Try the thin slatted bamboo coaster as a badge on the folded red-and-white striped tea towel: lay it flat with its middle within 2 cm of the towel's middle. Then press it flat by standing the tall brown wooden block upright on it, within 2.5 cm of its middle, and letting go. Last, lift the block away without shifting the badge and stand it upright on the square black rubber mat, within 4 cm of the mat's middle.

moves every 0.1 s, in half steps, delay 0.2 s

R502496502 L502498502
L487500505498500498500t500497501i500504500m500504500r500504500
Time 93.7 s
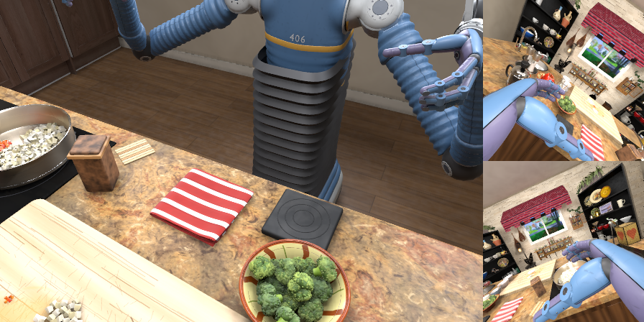C542 R405569499544528415417476449116t515473639i523611642m506611642r489611637e392660628 L572573390404524486484493598116t515527639i523389642m506389642r489389637e661673444

L461506510491502496500t500494502i500507500m500507500r500507500
L435514514486504491500t500491502i500510500m500510500r500510500
L420518517483504489500t500490501i500510500m500510500r500510500
L408520519479506488500t500492503i500510500m500510500r500510500
L400524521474506485500t500492501i500510500m500510500r500510500
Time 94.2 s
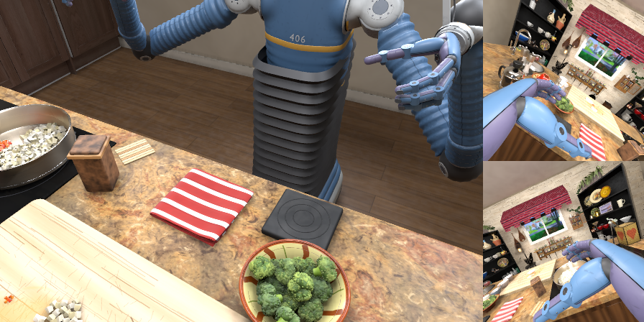C542 R405569499544528415417476449116t515473639i523611642m506611642r489611637e392660628 L559577393405528485486503599101t515516641i523400642m506400642r490400637e657674443

L396524522472506483500t500489500i500510500m500511500r500510500
L396522522472506483500t500495498i500510500m500511500r500510500
L396524520472508481500t500497499i500511500m500511500r500511500
L398524522470508482500t500495500i500511500m500510500r500511500
L398524522470508482500i500511500m500510500r500511500
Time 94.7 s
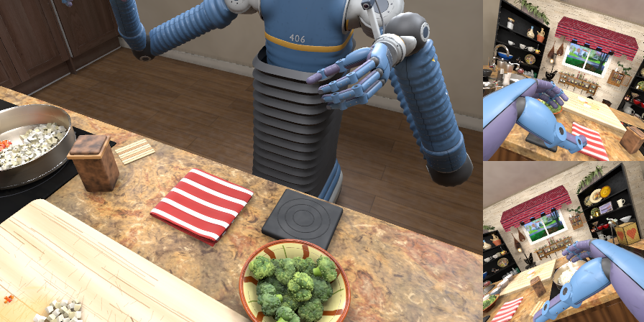C542 R405570499544528415417476449116t515473639i523611642m506611642r489611637e392660628 L531584398410540482495530595075t515508644i523417642m506418642r490417637e645674438

L398522522470508482500t500492500i500510500m500510500r500510500
L398522522470508482500t500494501i500510500m500510500r500510500e445494483
L400524521469508480500t499492501i500505500m500505500r500505500e448492484
L400524521469508480500t500490501i500505500m500505500r500505500e444492485
L399522523470508482500t500489501e440492486
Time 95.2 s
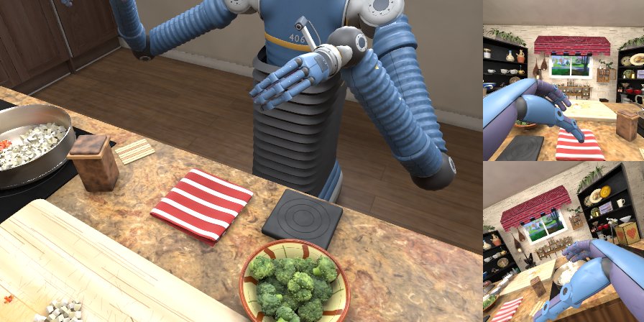C542 R405570499544528415417476449116t515473639i523611642m506611642r489611637e391660628 L502592403417550476509556583048t515496643i523434642m506433642r490433637e630672433

L398524522470508482500t500489501i500502500m500502500r500502500e438492487
L398524522468508482500t500497500i500502499m500502499e436490489
L398528522470508482500t500489501i499507498m500504499e437488491
L399528523472508481500t500498500i500499500m500499500e435488491
L401530523472506483500t500497500i500499500m500499500e434490496
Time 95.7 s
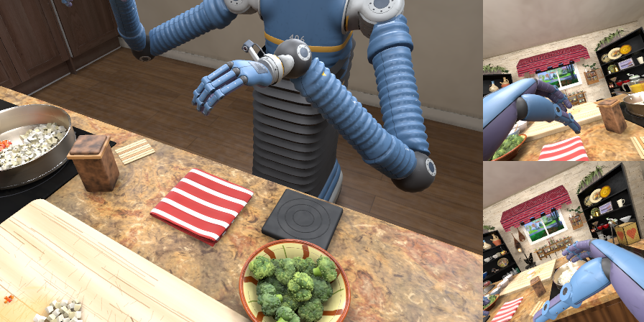C542 R405570499544528415417476449116t515473639i523611642m506611642r489611637e391660628 L474600408425556466527574562029t515482645i523439641m506438641r490436637e614669429

L400536521472506483500t500502499i501496501m500498500e434492500
L402538521474508485500m500499501e437492501
L408542519477506487500t500501500i500499501m500499501e440496505
L418542517479504488500
L428542517484504491500
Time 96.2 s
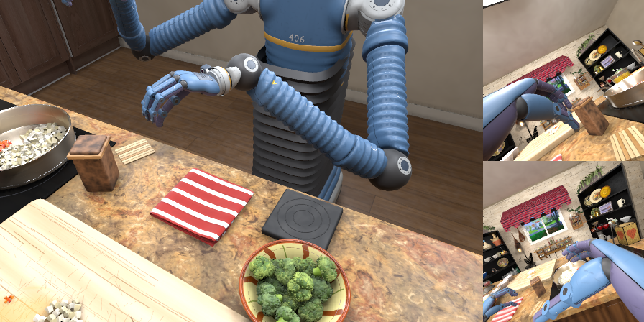C542 R405570499544528415417476449116t515473639i523611642m506611642r489611637e391660628 L447611413431558456542581541029t515480644i523436642m506436642r490436637e597666429

L444540514491504494500
L457536509
L473522508
L491508504e489506504
Le496498499
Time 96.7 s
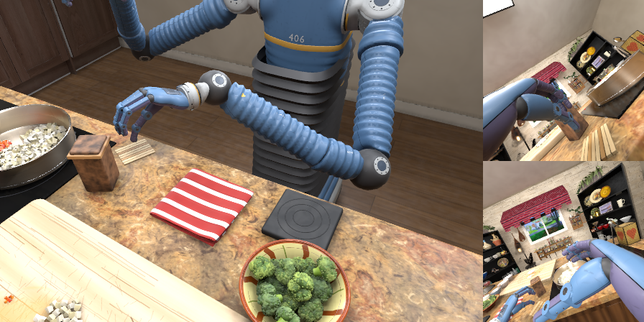C542 R405570499544528415417476449116t515473639i523611642m506611642r489611637e391660628 L432622416433558452547582533030t515481645i523436642m506436642r490436637e586669433

hold
hold
hold
hold
L504492501
hold
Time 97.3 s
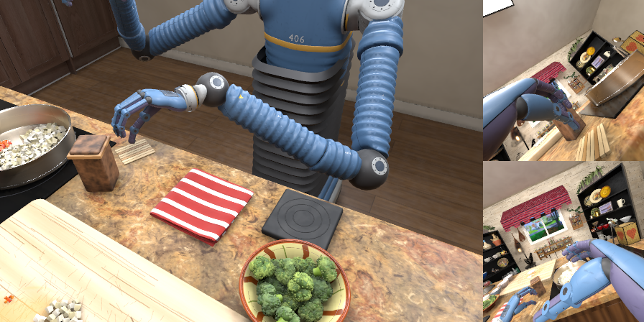C542 R405570499544528415417476449116t515473639i523611642m506611642r489611637e391660628 L432622416433558453547582533030t515481645i523436642m506436642r490436637e586669432

hold
hold
L502516502
L502534502
L502536502500500502500
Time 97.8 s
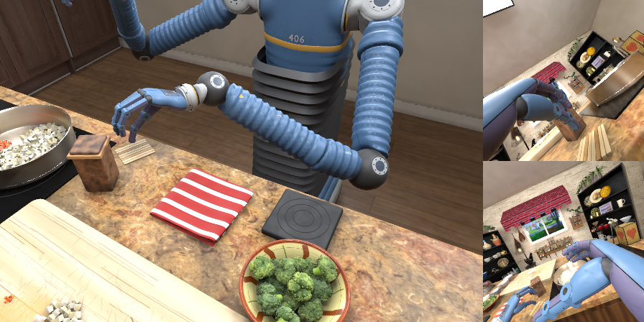C542 R405569499544528415417476449116t515473639i523611642m506611642r489611637e391660628 L432623416433558453547582533030t515481645i523436642m506436642r490436637e587670433

L503524503e504518511
L506510509
L512502516
L516500525
L518500529t500504500
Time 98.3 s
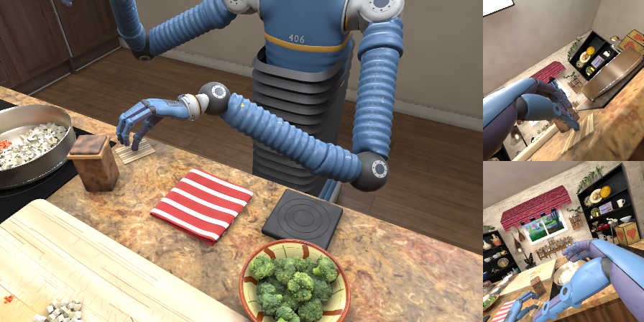C542 R405569499544528415417476449116t515473639i523611642m506611642r489611637e391660628 L433629418433557453546582533027t515478645i523436642m506436642r490436637e589674436

L519498533t500505500
L519498531t500506499
L516498527t500507499e503506503
L513498522t500507499e502502502
L506494511t500508499
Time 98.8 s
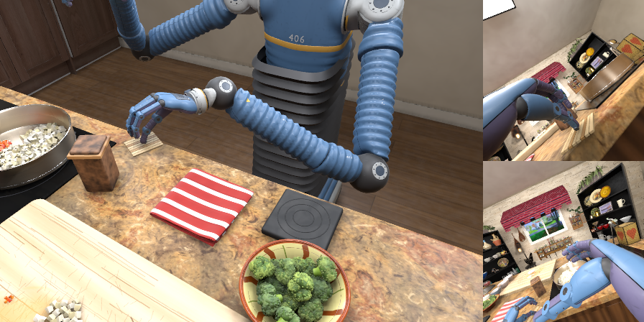C542 R405569499544528415417476449116t515473639i523611642m506611642r489611637e391660628 L437629425433557453546582533027t515478645i523436642m506436642r490436637e590677437

L500492502
L500494498t499507499
hold
hold
L497484495
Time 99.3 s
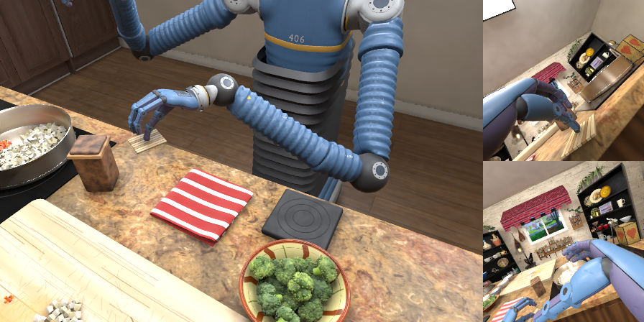C542 R405570499544528415417476449116t515473639i523611642m506611642r489611637e391660628 L437628427433557453546582533031t515482644i523436642m506436642r490436637e590676437

L493470497t500504499
L511464522t500500499
L534468552t500498500e500500500
L556478562497498505500t500498500e522516508
L569492555492498512500e541536520
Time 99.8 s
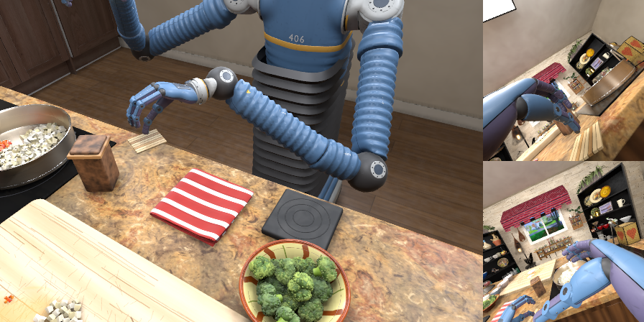C542 R405570499544528415417476449116t515473639i523611642m506611642r489611637e391660628 L439623431433557453547582533031t515482644i523436642m506436642r490436637e589675436

L564514544488500519500
L552532534483500524500
L538542525480500529500
L526550515480500529500e550592590
L514552507480500529500e535590599
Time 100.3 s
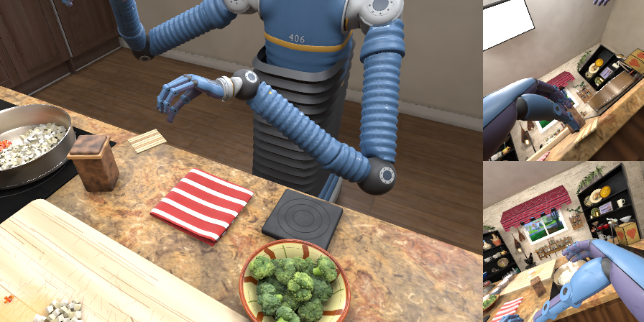C542 R405569499544528415417476449116t515473639i523611642m506611642r489611637e391660628 L453626442424538446530593523030t515481644i523436642m506436642r490436637e603692448

L504546501480500529500e515588611
L495538495481500526500e495578611
L488528492484500522500
L491516494490500512500
hold
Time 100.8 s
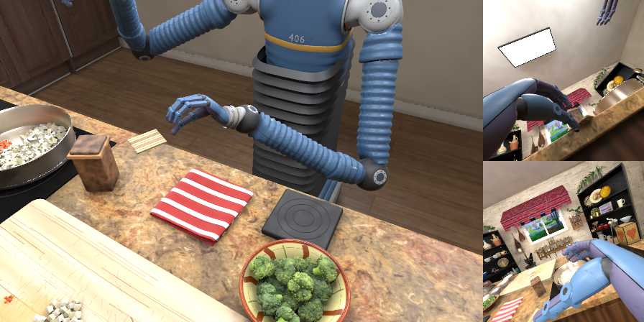C542 R405569499544528415417476449116t515473639i523611642m506611642r489611637e391660628 L453636442419509443507600506030t515481644i523436642m506436642r490436637e607712474

L502498500
hold
L502498498
L492496489
L480496482
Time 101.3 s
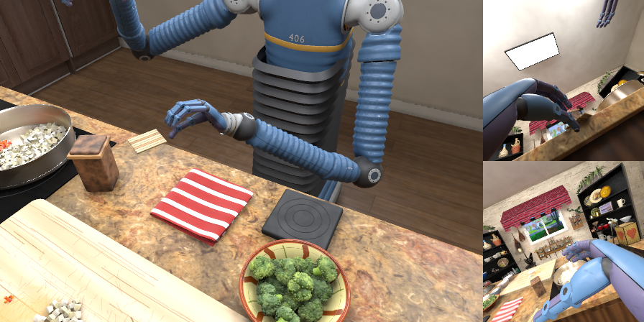C542 R405569499544528415417476449116t515473639i523611642m506611642r489611637e391660628 L452637441419507442505600505030t515481644i523436642m506436642r490436637e606714477

L475498479
L477498478
L479496480498498500500
L484494481e479492490
L492492490500500500500
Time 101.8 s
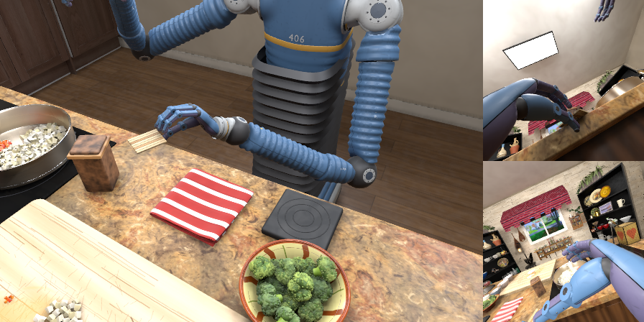C542 R405570499544528415417476449116t515473639i523611642m506611642r489611637e391660628 L446637436419507442505600504030t515481644i523436642m506436642r490436637e599713476

L499488496
hold
hold
L502496502
Lt500496500i500504500m500504500r500503500
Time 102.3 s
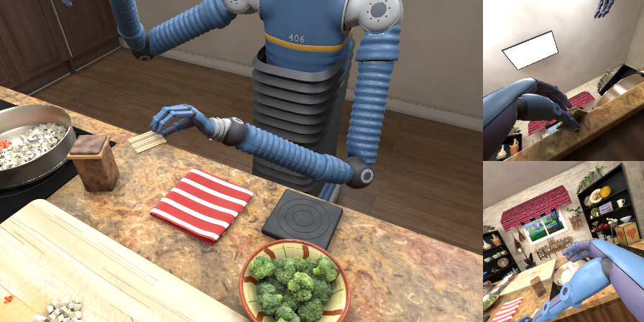C542 R405569499544528415417476449116t515473639i523611642m506611642r489611637e391660628 L444636434419507442506600504030t515481644i523436642m506436642r490436637e598711474

Lt500495500i500506500m500506500r500505500
Lt500495500i500506500m500506500r500505500
Lt500495500i500506500m500506500r500505500
Lt500495500i500506500m500506500r500505500
Lt500495500i500506500m500506500r500505500
Lt500496500i500506500m500506500r500505500
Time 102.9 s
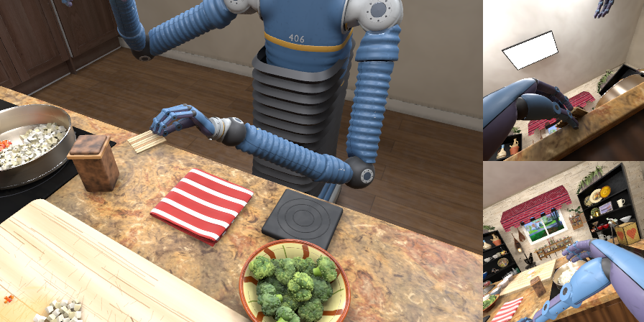C542 R405570499544528415417476449116t515473639i523611642m506611642r489611637e391660628 L444636434419507442506600504015t515474644i523445643m506444643r490442637e598711474

Lt500496499i500506499m500506499r500505500
Lt500501499i500501499m500503499r500505500
Lt500494500i499503498r500507500
Lt501488500i498507497m500503498
Lt501483499i498510496m500504497r500502499
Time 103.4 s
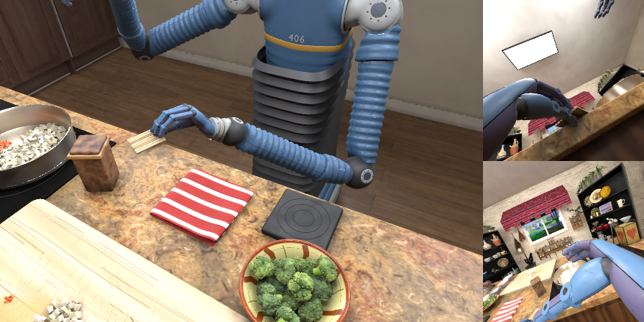C542 R405569499544528415417476449116t515473639i523611642m506611642r489611637e391660628 L444636434419507442505600504006t515471644i524450643m506450643r490450638e598711474

Lr500503499
Lt501484499i498511496m500505498r500503498
hold
Lr501504498
hold
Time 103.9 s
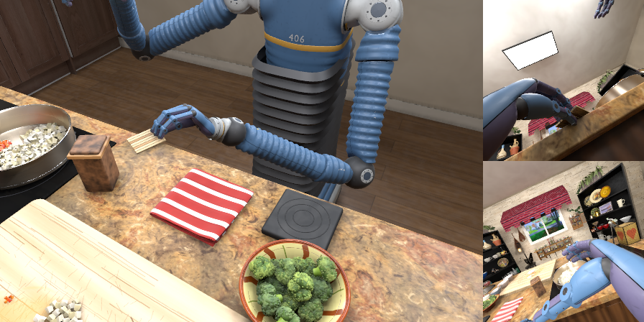C542 R405569499544528415417476449116t515473639i523611642m506611642r489611637e391660628 L444636434419507442505600504003t515469645i524451643m506450642r489452638e598711474

L502484502
L502460502
L503434497502500498500e488462445
L509416492504502491500e495436409
L519414475505502487500e512414385
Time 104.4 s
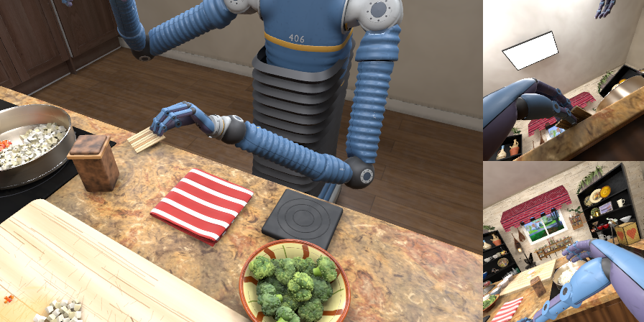C542 R405570499544528415417476449116t515473639i523611642m506611642r489611637e391660628 L444631434419507442506600504001t515467645i524452643m506452642r490452638e597708469

L533424452506502482500
L546444429508502478500
L554466419510504478500e579390398
L555484413512504477500e588392412
L555490411511502475500e588390424
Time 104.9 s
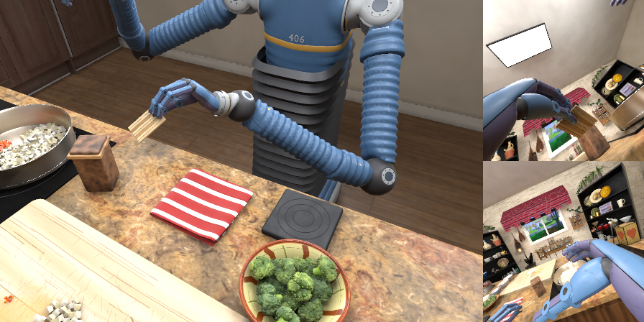C542 R405569499544528415417476449116t515473639i523611642m506611642r489611637e391660628 L452614422420523444521597509001t515468645i524452643m506452642r490453638e609681439

L555492411511502475500e586386435
L554490409511504475500
L555492413509504476500t501486498m500502499
L552492417508502478500
L547492423508502482500
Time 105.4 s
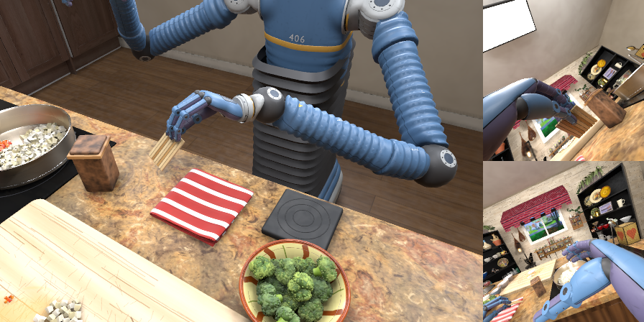C542 R405569499544528415417476449116t515473639i523611642m506611642r489611637e391660628 L466613397426545449542589518001t515468645i524452643m506452642r490453638e633651422

L541492432507502486500e547416482
L537494443506502489500e538430488
L531494455504502491500
L522496469503500493500
hold
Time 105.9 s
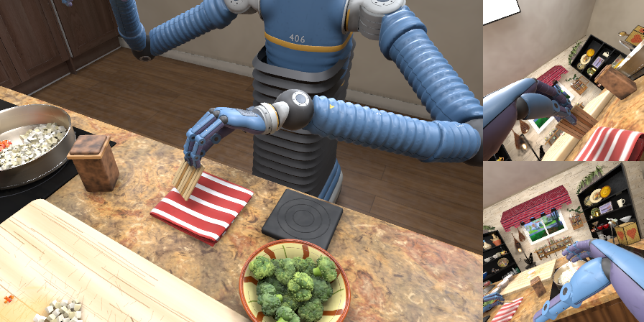C542 R405569499544528415417476449116t515473639i523611642m506611642r489611637e392660628 L478613379433558454555581522001t515468644i524451643m506452642r490453638e645631418

hold
hold
hold
hold
Lr500504498
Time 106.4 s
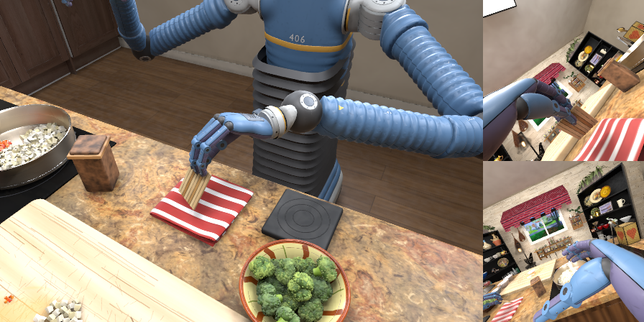C542 R405569499544528415417476449116t515473639i523611642m506611642r489611637e392660628 L479613376434560454556579523001t515468644i524451643m506452642r490453638e646630418

L500496502
hold
hold
hold
L506510501500502502500
L508520500501502504500
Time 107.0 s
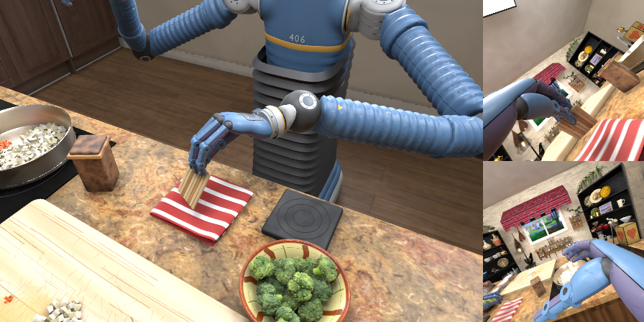C542 R405569499544528415417476449116t515473639i523611642m506611642r489611637e392660628 L479613376434560454557579523001t515468644i524451643m506452642r490453638e646630418

L506522499501500506500
L504516499501500506500t501489499i498507496m500501499r500503498
L504508499t500496500i499502499m500501500r500501499
Lt500501500i500499500m500499500r500499500
hold
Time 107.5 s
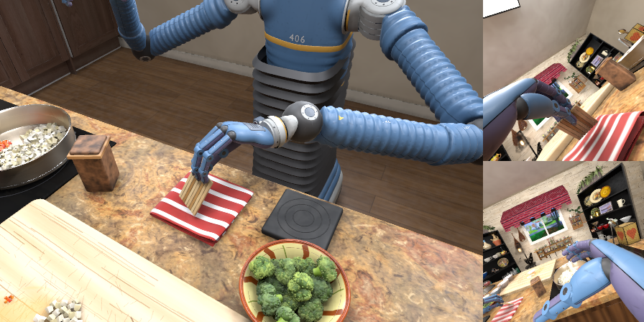C542 R405570499544528415417476449116t515473639i523611642m506611642r489611637e392660628 L480619376432558455554581523002t516468644i523451643m507452642r490453637e647636420

Lt500501500m500499500r500499500
Lt500501500i500499500m500499500r500499500
Lt500503501i500497500m500497500r500497500
Lt500507501i500492499m500493500r500492500
Lt500505500i499494499r500492500
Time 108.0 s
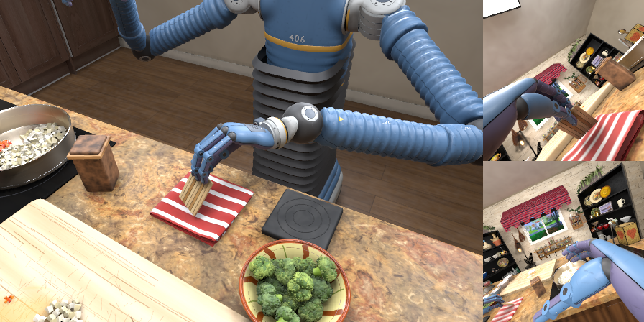C542 R405570499544528415417476449116t515473639i523611642m506611642r489611637e392660628 L480619376432558455554581523007t515471644i524448643m507449642r490450638e647636420

Lt499502500
L505498503t499499500
L512506508502498502500t500498500i500501500
L521516512505496505500
L526520515505494505500
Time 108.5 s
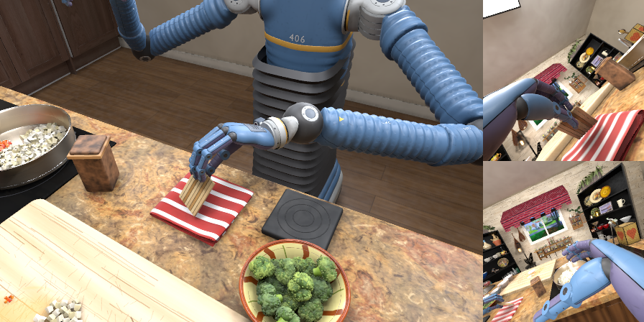C542 R405569499544528415417476449116t515473639i523611642m506611642r489611637e392660628 L480619377432558455553581524017t515474645i523443642m507443642r490442638e648637420

L528520515507494505500
L528516517505494505500e518528517
L528514519505496505500
L529508520
L530502518
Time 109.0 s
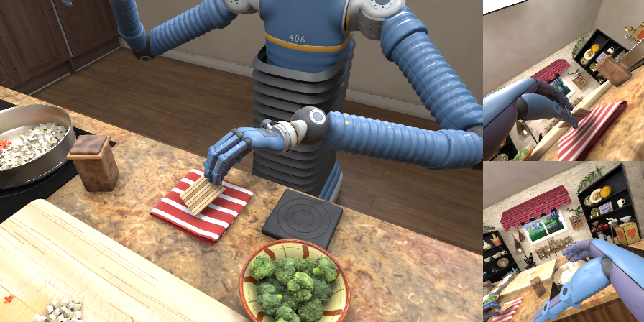C542 R405569499544528415417476449116t515473639i523611642m506611642r489611637e392660628 L487625381431557455548582531015t515474645i523443642m507443642r490442638e653645425

L521496512
hold
hold
hold
hold
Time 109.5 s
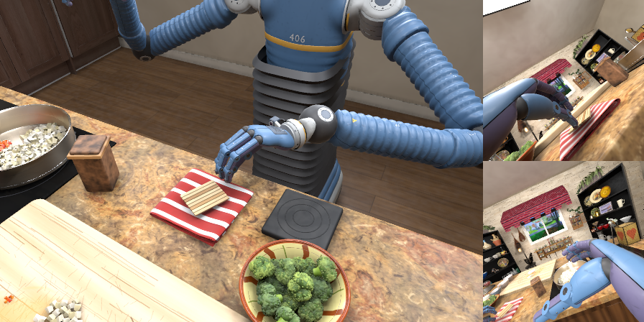C542 R405569499544528415417476449116t515473639i523611642m506611642r489611637e392660628 L491625383431557455548582531015t515474645i523443642m507443642r490442638e657646427

hold
L504496499
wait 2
L504498501
hold
L504492501
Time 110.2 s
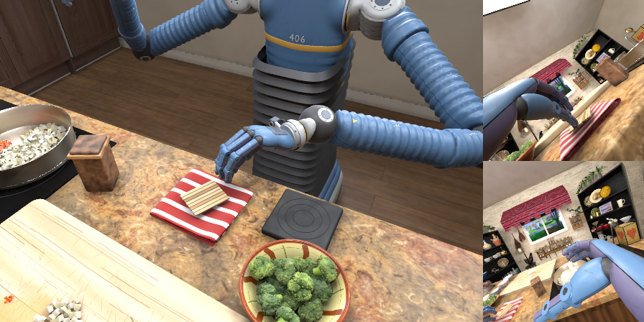C542 R405569499544528415417476449116t515473639i523611642m506611642r489611637e392660628 L491625383431557455548582531015t515474645i523443642m507443642r490442638e657646427

L505474503
L505452505502498502500t500502500i500498500m499498500r500498500
L501434506513492505500t500506500i500494500m499494500r500494500
L493428508522488510500t500509500i500491500m500491500r500491500e467480480
L477432507525488513500t500511500i500490500m500490500r500490500e448488478
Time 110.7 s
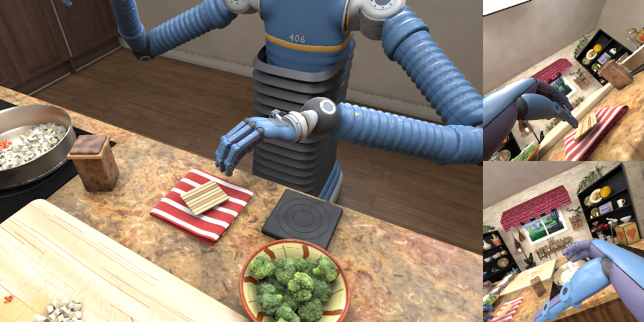C542 R405569499544528415417476449116t515473639i523611642m506611642r489611637e392660628 L491617384431558456546581536020t515476645i523441642m506441642r490440638e656642425

L465442507525486513500t500511499i500490500m500490500r500490500
L455458508527486513500t500511499i500490500m500490500r500490500
L448468507527486513500t500511499i500489500m500489500r500490500
L446476505527486513500t500511499i500489500m500489500r500489500
L446484505527486513500t500511498i500489500m500489500r500489500e410520490
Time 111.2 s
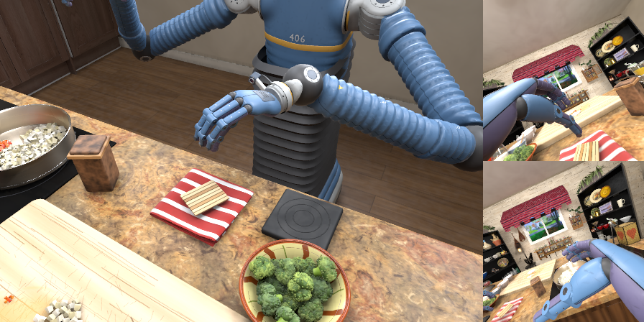C542 R405570499544528415417476449116t515473639i523611642m506611642r489611637e392660628 L481604386429560463531574560055t515493644i523424642m506424642r490423638e637643420

L446490507527486513500t500511498i500490500m500490500r500489500e411520496
L448492505525486513500t500511500i500490500m500490500r500490500e410522501
L446492505525486513500t500510500i500490500m500490500r500490500e411520504
L446496505527484513500t500508500i500493500m500493500e409518507
L444492506527484513500t500503499i500496500e408514509
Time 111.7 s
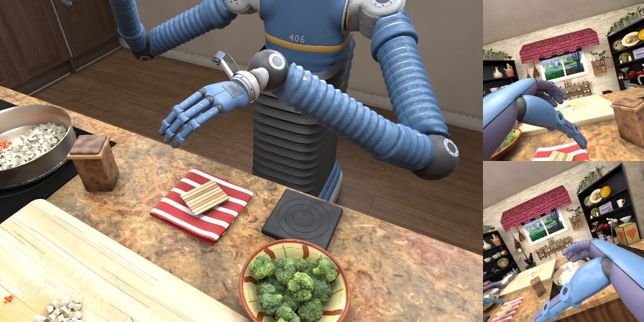C542 R405570499544528415417476449116t515473639i523611642m506611642r489611637e391660628 L465602387427561469514558580090t515511643i523406642m506406642r489405638e614648419

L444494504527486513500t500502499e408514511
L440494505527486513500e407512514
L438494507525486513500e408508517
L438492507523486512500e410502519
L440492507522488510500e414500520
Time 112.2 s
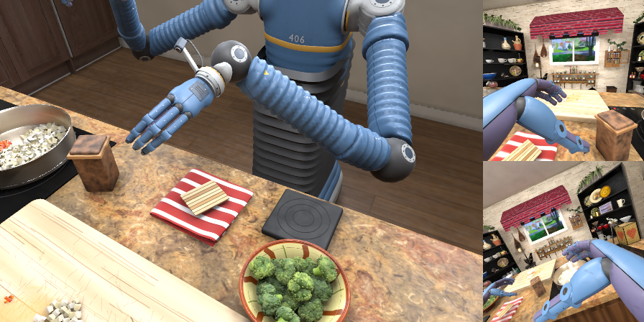C542 R405570499544528415417476449116t515473639i523611642m506611642r489611637e391660628 L448601389423559475497536593097t515514642i523402642m506403642r489402638e590650422

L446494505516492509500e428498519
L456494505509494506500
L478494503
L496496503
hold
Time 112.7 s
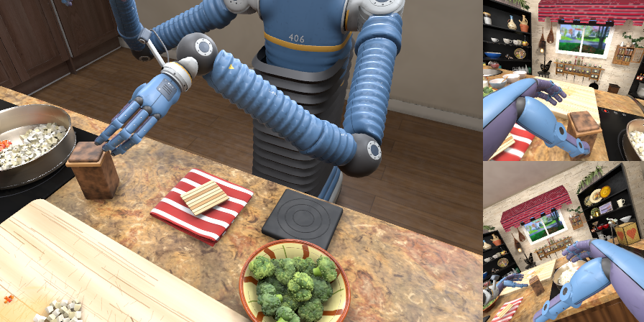C542 R405570499544528415417476449116t515473639i523611642m506611642r489611637e391660628 L435600390421557477488523597098t515515642i523402642m506403642r489402638e574649426

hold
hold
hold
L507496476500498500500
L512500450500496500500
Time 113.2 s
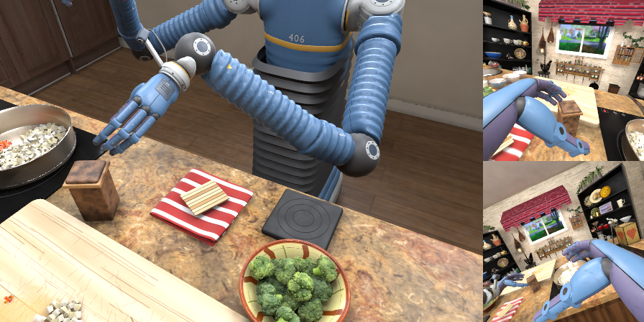C542 R405570499544528415417476449116t515473639i523611642m506611642r489611637e391660628 L435601390421557477488523597098t515515642i523402642m506403642r489402638e574649426

L513512438500494500500e509496494
L510528439500494500500
L498550462500494500500
L485566487
L469562500e484528520
